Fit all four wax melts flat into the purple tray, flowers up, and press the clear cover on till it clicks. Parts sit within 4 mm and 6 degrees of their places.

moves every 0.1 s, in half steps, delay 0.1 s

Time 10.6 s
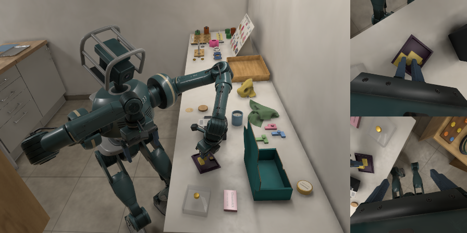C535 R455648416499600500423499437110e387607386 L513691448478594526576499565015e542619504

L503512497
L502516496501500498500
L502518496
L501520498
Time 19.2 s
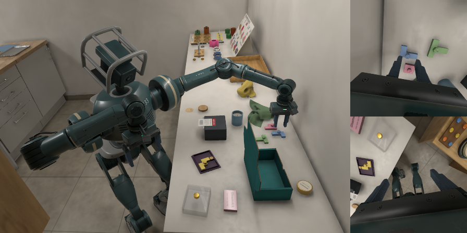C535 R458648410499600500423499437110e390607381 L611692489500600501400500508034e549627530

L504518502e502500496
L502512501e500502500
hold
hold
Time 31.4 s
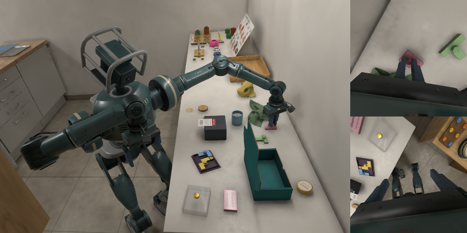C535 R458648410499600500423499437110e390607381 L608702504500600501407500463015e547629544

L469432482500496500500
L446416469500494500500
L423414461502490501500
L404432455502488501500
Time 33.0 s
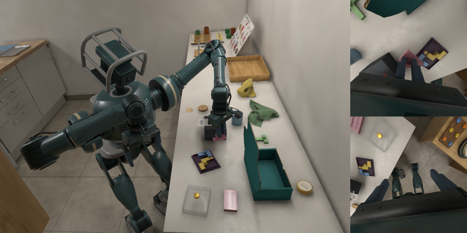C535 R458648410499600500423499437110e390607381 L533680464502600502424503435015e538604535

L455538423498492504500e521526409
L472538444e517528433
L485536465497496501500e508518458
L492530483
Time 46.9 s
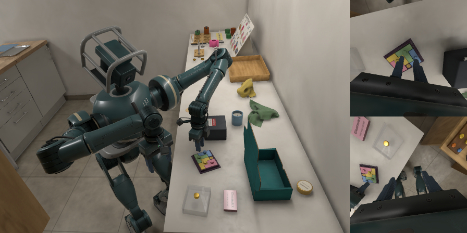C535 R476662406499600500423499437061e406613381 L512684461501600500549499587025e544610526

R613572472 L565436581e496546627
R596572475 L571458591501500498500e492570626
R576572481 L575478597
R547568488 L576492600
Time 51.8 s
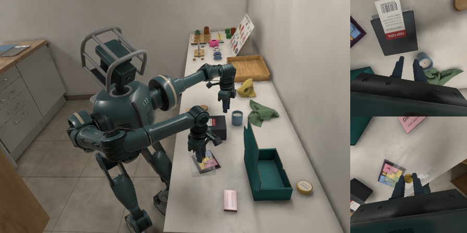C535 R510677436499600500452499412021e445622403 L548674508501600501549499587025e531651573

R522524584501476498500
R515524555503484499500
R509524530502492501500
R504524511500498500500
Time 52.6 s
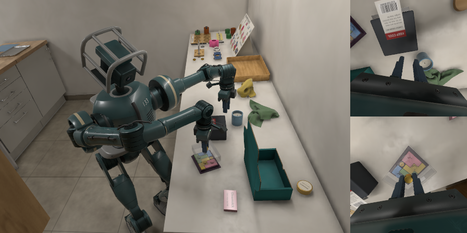C535 R515686453499600500467500406021e451626412 L548674508501600501549499587025e531652573

hold
hold
R497502501500498500500
R497506501
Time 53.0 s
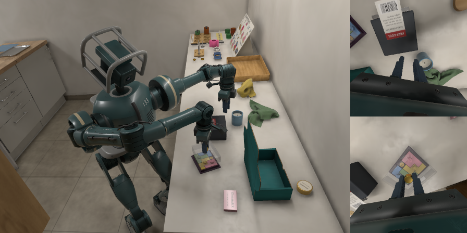C535 R514687453499600500468500405021e451627412 L548674508501600501549499587025e531652573

R497512503499498497500
R495516502
R496518500
R500520500
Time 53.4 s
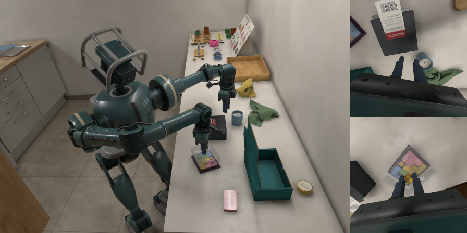C535 R514690453500600499468500405021e451627411 L548674508501600501549499587025e531652573

R502522501
R500522500
R500520500
R500514500
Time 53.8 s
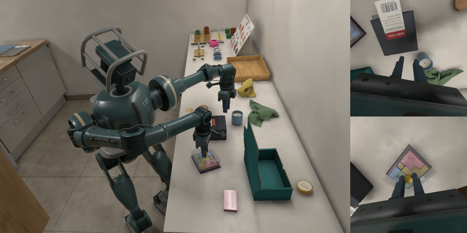C535 R514695453500600500468500405021e452630411 L548674508501600501549499587025e531652573

R500508500
R500504500
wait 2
R500506500
R500510500
R500518500
R498526499
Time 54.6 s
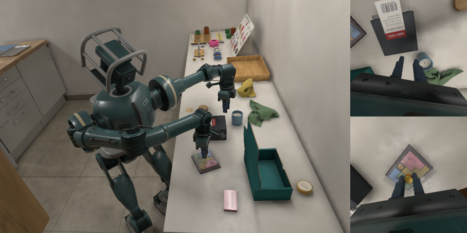C535 R514696453501600499468500405021e452631411 L548674508501600501549499587025e531652573

R498534499
R498538499
R498534499
R498534499
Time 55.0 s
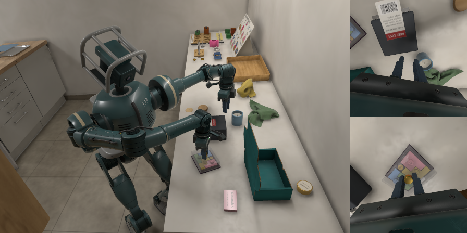C535 R514697453501600500468500405021e452631410 L548674508501600500549499587025e531652573

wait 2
R498532499
R498528499
R498518499
R498508499
R498500499
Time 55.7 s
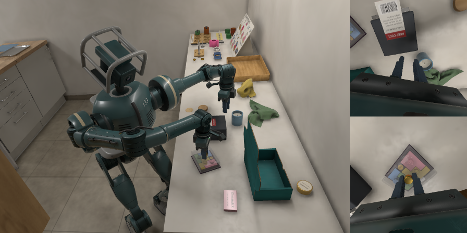C535 R514697453501600500468500405021e452631410 L548674508501600501549499587025e531652573

R498494499
R500492500
R500492500
R500494500
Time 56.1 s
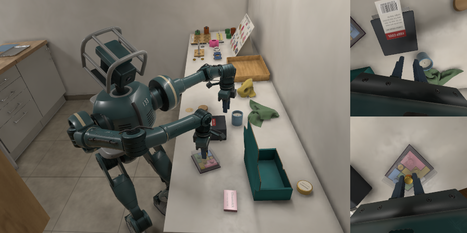C535 R514696453500600500468500405021e452631410 L548674508501600501549499587025e531652573

hold
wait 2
R500502500
R500504500
R500506500
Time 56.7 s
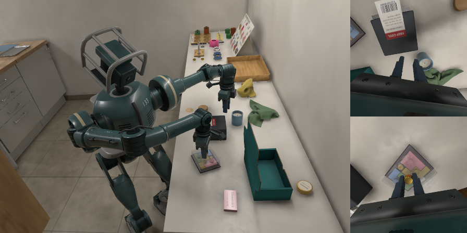C535 R514696453500600500468500405021e452631410 L548674508501600501549499587025e531652573

R500506500
R500504500
R500502500
hold
hold
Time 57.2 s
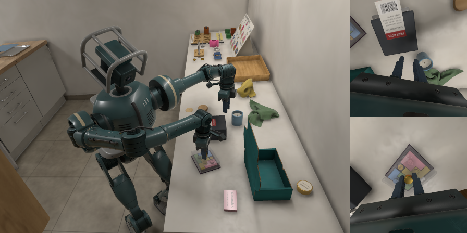C535 R514697453500600500468500405021e452631410 L548674508501600501549499587025e531652573

R500504500500500500512
hold
hold
hold
R499500497500500500538
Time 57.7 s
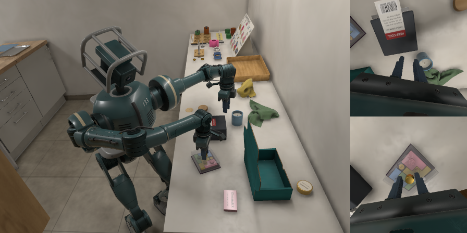C535 R514697454501600500469500405032e452631411 L548674508501600501549499587025e531652573

R499494497
R496476498
R488452501
R472430503
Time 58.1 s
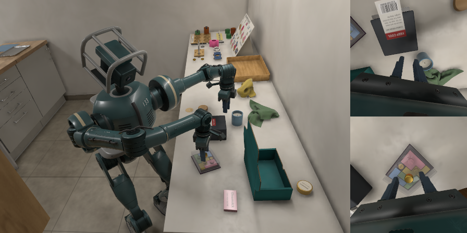C535 R513695453500600500468500405059e451630410 L548674508501600501549499587025e531652573

R452420505
R439422508
R436432506
R447454505
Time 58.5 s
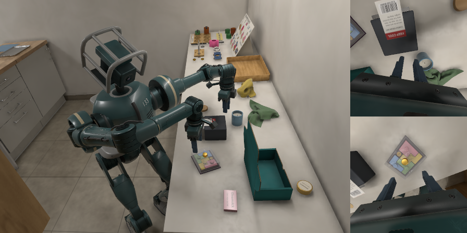C535 R502677454501600500469500405070e444619404 L548674508501600501549499587025e531652573

R468476503
R486492502
hold
hold
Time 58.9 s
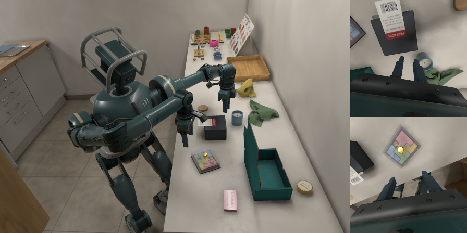C535 R496672455501600500469500405070e441617403 L548674508501600501549499587025e531652573

hold
hold
hold
hold
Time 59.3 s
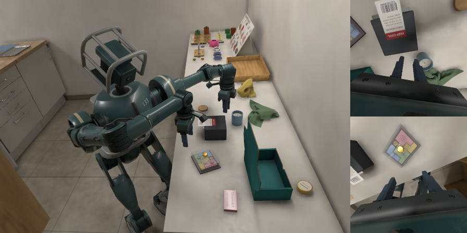C535 R496672455500600500468500405070e441617403 L548674508501600501549499587025e531652573

hold
hold
hold
hold
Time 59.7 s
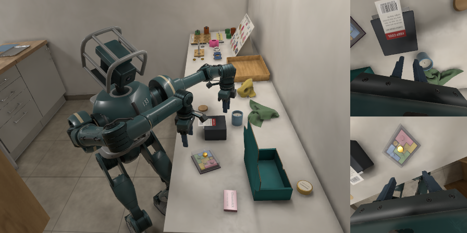C535 R496672455500600500468500405070e441617403 L548674508501600501549499587025e531652573

done
